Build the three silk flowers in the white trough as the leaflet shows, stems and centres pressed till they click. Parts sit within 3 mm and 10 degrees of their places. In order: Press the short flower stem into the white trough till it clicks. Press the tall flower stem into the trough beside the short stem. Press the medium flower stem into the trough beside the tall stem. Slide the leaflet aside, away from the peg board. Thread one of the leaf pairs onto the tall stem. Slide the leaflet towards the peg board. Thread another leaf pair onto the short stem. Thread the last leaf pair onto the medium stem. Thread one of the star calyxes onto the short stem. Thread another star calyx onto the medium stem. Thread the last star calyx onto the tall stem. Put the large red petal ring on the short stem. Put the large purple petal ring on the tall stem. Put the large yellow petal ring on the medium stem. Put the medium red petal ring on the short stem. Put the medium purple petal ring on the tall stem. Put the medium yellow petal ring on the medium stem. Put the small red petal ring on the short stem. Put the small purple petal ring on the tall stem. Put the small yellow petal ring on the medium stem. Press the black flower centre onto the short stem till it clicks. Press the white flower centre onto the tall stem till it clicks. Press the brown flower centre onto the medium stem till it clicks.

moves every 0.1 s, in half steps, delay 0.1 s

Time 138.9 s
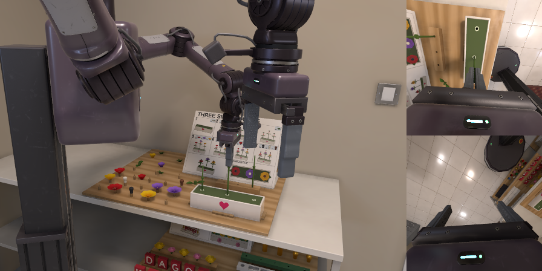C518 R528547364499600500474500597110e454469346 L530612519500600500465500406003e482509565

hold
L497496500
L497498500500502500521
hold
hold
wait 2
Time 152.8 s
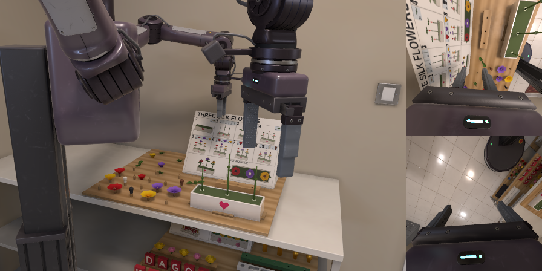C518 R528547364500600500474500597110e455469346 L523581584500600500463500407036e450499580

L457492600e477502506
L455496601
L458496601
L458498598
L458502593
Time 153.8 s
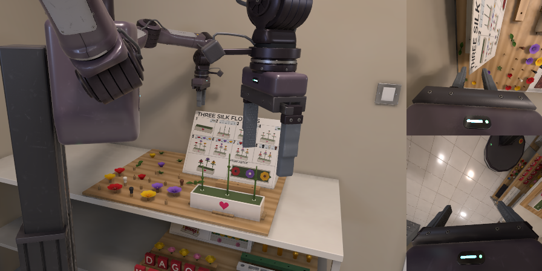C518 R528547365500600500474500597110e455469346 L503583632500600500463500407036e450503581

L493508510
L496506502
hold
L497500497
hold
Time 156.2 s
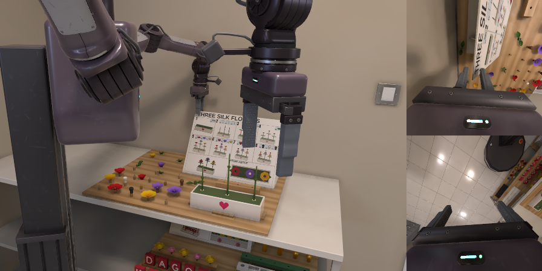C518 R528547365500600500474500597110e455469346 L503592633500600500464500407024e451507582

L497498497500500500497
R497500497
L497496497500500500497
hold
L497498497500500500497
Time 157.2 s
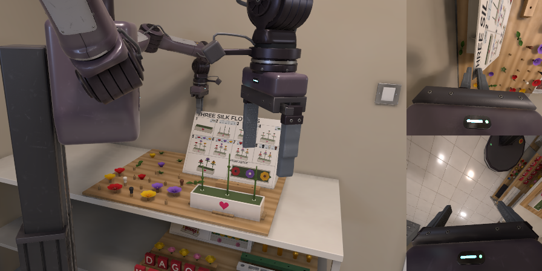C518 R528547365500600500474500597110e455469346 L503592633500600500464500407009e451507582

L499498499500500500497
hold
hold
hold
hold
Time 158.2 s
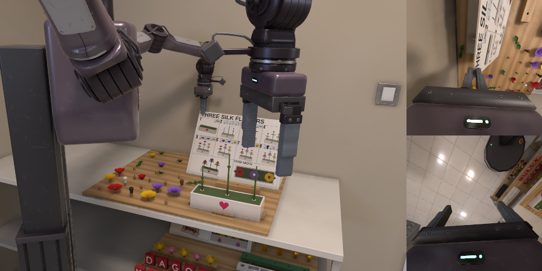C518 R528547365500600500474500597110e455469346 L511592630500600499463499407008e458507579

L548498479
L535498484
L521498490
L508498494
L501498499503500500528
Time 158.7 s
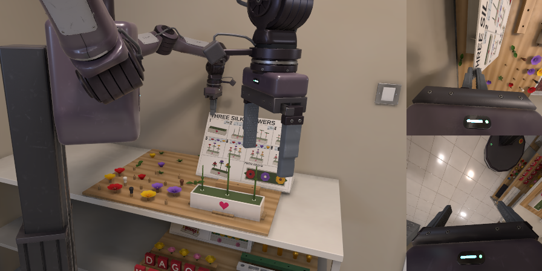C518 R528547365500600500474500597110e455469346 L519592626500600499463499407008e465508576

hold
hold
hold
L499498499501500499500
hold
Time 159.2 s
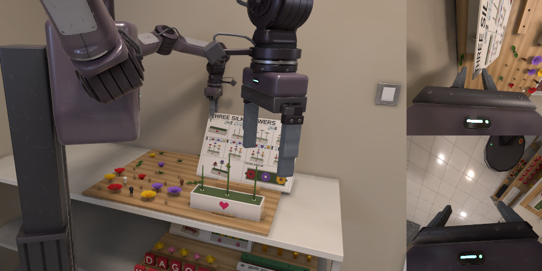C518 R528547364499600500474500597110e455469346 L520592626500600500463500407036e465508576

hold
hold
hold
L497494497
L497492497
L493488499
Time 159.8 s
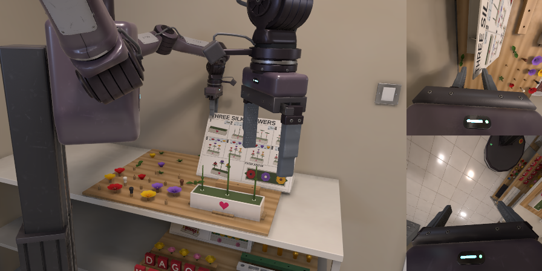C518 R528547365500600500474500597110e455469346 L519591627500600500463500407036e465507576

L490484499499498499497
L483484503500492497500
L473488508500488494500
L463496512497482492500
L457508516497478489500
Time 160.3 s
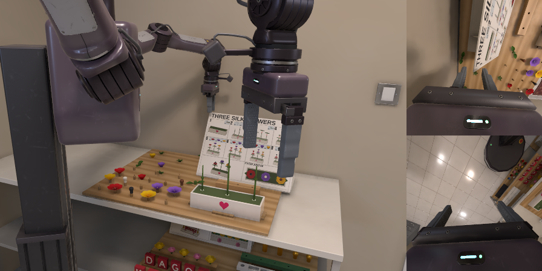C518 R528547364499600500474500597110e455469346 L514588629504600499472500404033e456506580

L457526519497472486497
L459544519498466484500
L466562518501462482500
L474574519502460480500e432550513
L479584519505458480500
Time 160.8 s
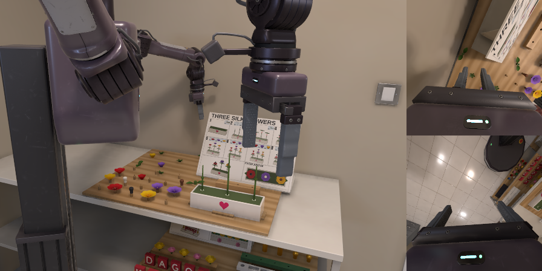C518 R528547365500600500474500597110e455469346 L505603635520598502505502400030e436515585

L482592519505456480500
L483592517504458479497
L481588517504458479500
L476580519507460479497
L471570522507462481500
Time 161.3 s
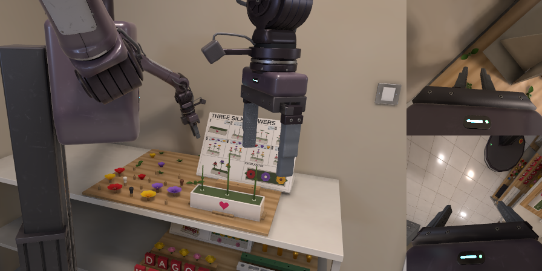C518 R528547365500600500474500597110e455469346 L499628641534592518545501410029e427523585

L472558520507468484500
L479548519508474489500
L489542517507480490500
L503536514504484493500
L517528511504490496500
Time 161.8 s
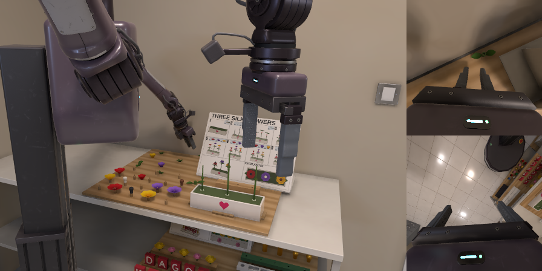C518 R528547365500600500474500597110e455469346 L495642647538587531565499424027e431529585

L526520508504496498500
L524514504
L521510501
L516504501
L510502498
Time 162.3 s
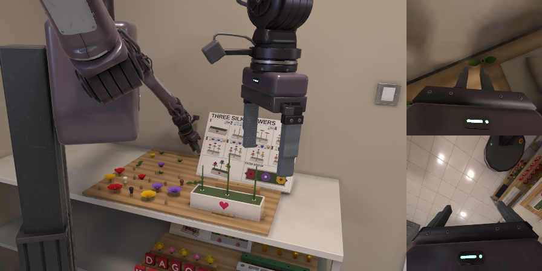C518 R528547365500600500474500597110e455469346 L502646648538587533566500425027e439533584

hold
hold
hold
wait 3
L500496500
hold
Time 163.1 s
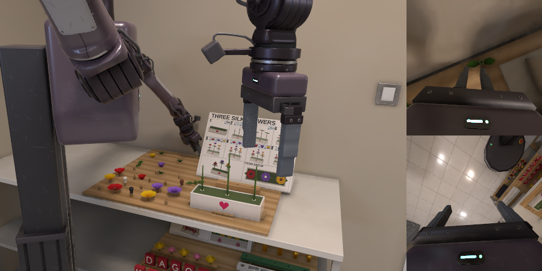C518 R528547365500600500474500597110e455469346 L502646648537587533566500425027e439534584

hold
hold
L511502497500500500497
L527508495
L534518496
L533522501
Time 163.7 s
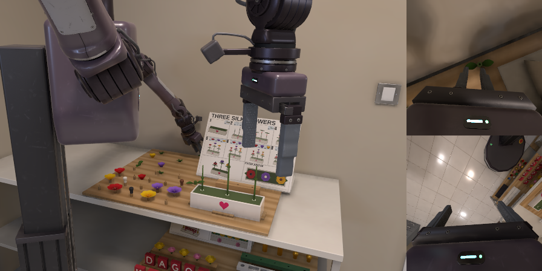C518 R528547365500600500474500597110e455469346 L508649648537587533566500425027e445537582

L521522504
L511518505
L503510503
hold
L497498497500500500496
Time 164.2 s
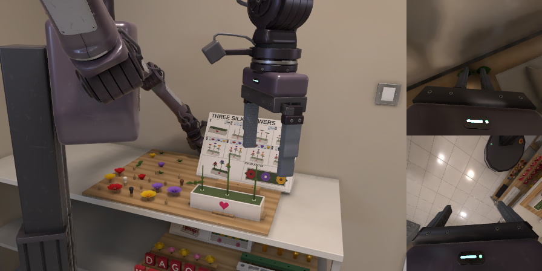C518 R528547365500600500474500597110e455469346 L511653649537587533566500425024e451543579

hold
L499496499500500500497
L499496499
L499496499501500499497
hold
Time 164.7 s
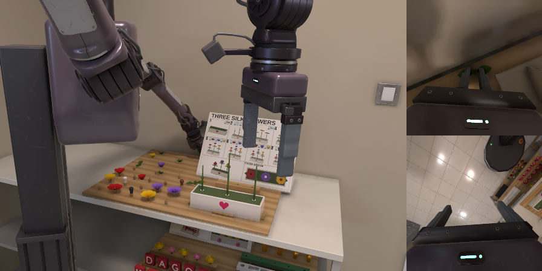C518 R528547365500600500474500597110e455469346 L511653649538586533566500425017e450543579

L497498497500500500497
hold
L499498499500500500497
hold
hold
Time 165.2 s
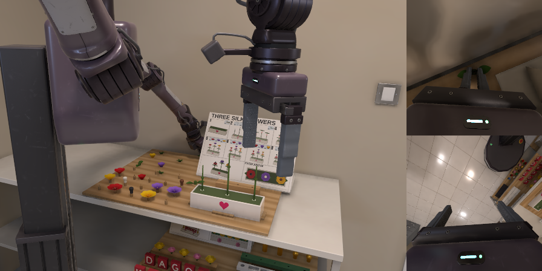C518 R528547365500600500474500597110e455469346 L511653650538587533566500425012e451543579

hold
hold
L498496496
L498492496
L491486495
L483482492500498503500
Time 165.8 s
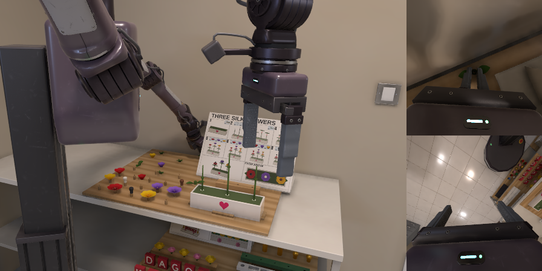C518 R528547365499600500474500597110e455469346 L511652649538587533566500425012e449541580

L471478484499496504500e478462515
L460474475497494506500
L446470467497490509500
L434470456496484513500
L430466446495476517500
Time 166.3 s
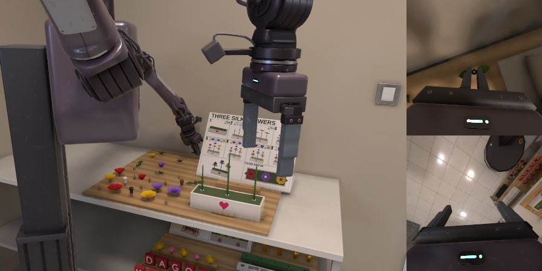C518 R528547365500600500474500597110e455469346 L498645642528590534573504431012e436529585

L428462439492468520500
L435460429491462524500
L447458422489460526500
L467454416489460526500
L483454414492464523500
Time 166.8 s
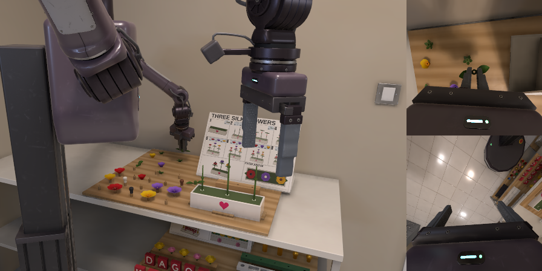C518 R528547365500600500474500597110e455469346 L483634622497595530590516459012e427523585

L504452412497482511500
L522454410501500499500
L536454413504508493500
L543456414505510491500
L548456416504510490500
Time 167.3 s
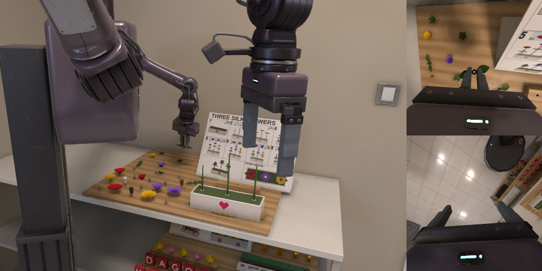C518 R527547364500600500474500597110e455469346 L491620595498595533590516460011e427522585

L551456415503510491500
L549458414503510491500
L548458416505510491500e555492500
L548456416505510491500e565486499
L548456416503510491500e575474491
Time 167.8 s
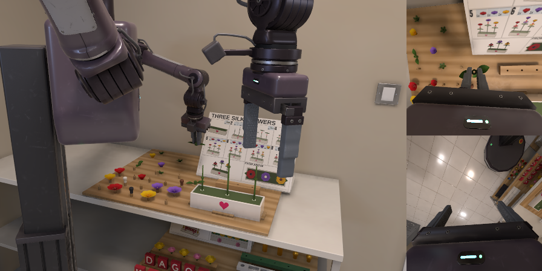C518 R528547364499600500474500597110e455469346 L504609574508593536588510453011e439520585

L546458414503510491500e582458484
L548456416503510491500e591448474
L548456416503510491500e594438463
L546456414504510490500e592424450
L545454416504510490500e588420437
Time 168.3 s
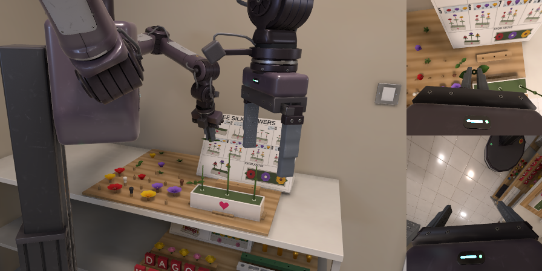C518 R528547364499600500474500597110e455469346 L518597550520590538583505445011e464504576

L546456417504510493500e580422428
L544462423504510493500e569422416
L540466430503508491500e552436423
L531474441501506493500e538466443
L523484456501506496500e529488461
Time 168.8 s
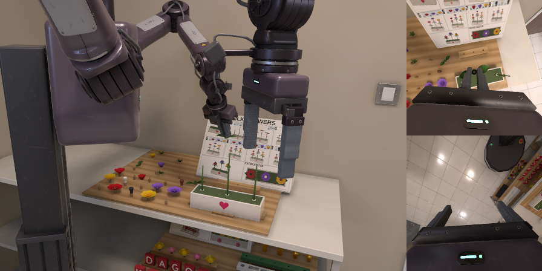C518 R528547364500600500474500597110e455469346 L529587530530587539579501438011e481486556

L516492471e521496476
L510498481500502497500
L504502490
hold
L497500500
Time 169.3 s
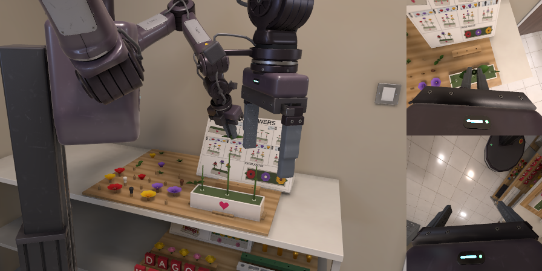C518 R528547364499600500474500597110e455469346 L533587524532586539577500437011e484486552

hold
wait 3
L497500503
L496502504
hold
hold
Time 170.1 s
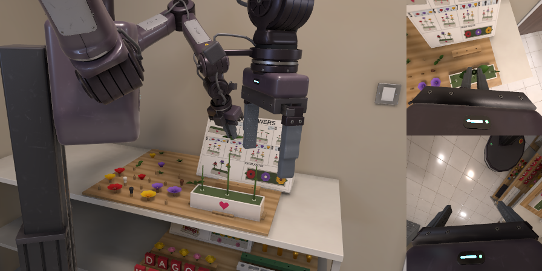C518 R528547364499600500474500597110e455469346 L532587525532586539577500437011e484486552

L497498503
hold
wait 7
L493512490499502504500
L490526479499504507500
L490538476500506508500
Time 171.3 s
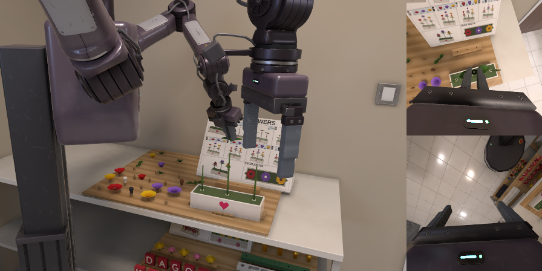C518 R528547364500600500474500597110e455469346 L531590523530588538576502436011e486488551

L491542480500504506500
L493536490500502503500
L494526500
L497516503
L497510503
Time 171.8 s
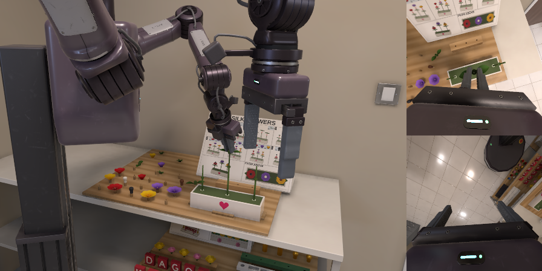C518 R528547364499600500474500597110e455469346 L531599520528588538575505434011e491493548

L497506500
L497502500
hold
hold
hold
L499510501
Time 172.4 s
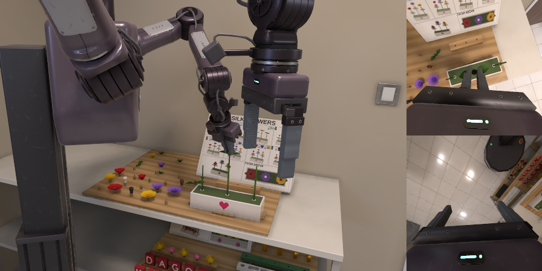C518 R528547364499600500474500597110e455469346 L531600520528588538575504434011e491493548

L499524501
L496534502
L496536502e513520493
L499532501e511516491
L497524500500500500512
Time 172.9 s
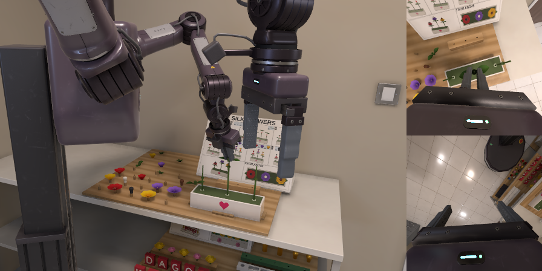C518 R528547364499600500474500597110e455469346 L531608520528588538575504434011e494498546

L496512502
hold
hold
hold
hold
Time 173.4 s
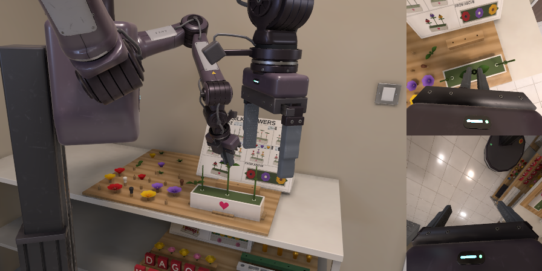C518 R528547364500600500474500597110e455469346 L530610520528588538575505434023e495500546

hold
hold
L499496501
L499492501
L499482501
L497470503
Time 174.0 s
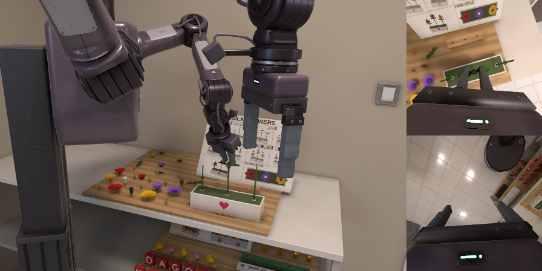C518 R528547364499600500474500597110e455469346 L531608520528588538575505434023e494498546

L496460507499498499500
L495454511497496500513
L495450523497490500500
L492450537496482502500
L491454553493472502500e458476538
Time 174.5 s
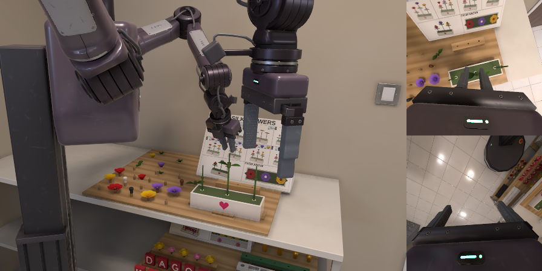C518 R528547364499600500474500597110e455469346 L530596525525589537580503440033e487491553

L489458570490466502500e450480544
L486458584490460502500
L485460594489452503500
L484460598487448502500e441482535
L484460601487448502500e443480528
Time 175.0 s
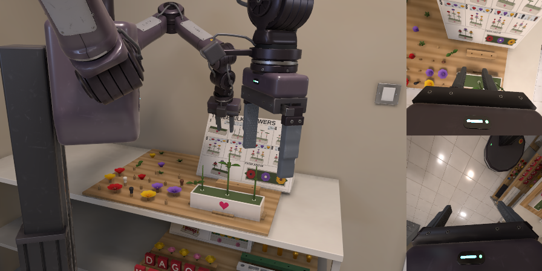C518 R528547364499600500474500597110e455469346 L526583551506594533598500483036e470487566

L484460601486448503500e450498529
L485464602486446503500e460508528
L485470605487446499500e468510522
L485476605489446497500
L485484605489448495500
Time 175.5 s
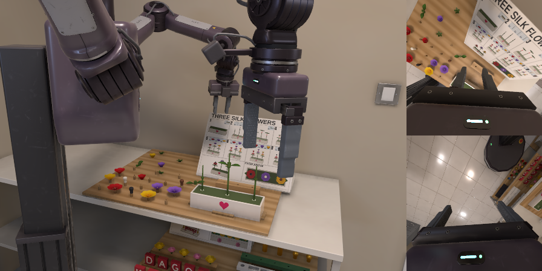C518 R528547364499600500474500597110e455469346 L523575580492598519594501534036e458488573

L488490605490448493500
L488498605490446493500
L489506603490446493500
L492516601491448492500
L494524596493450490500
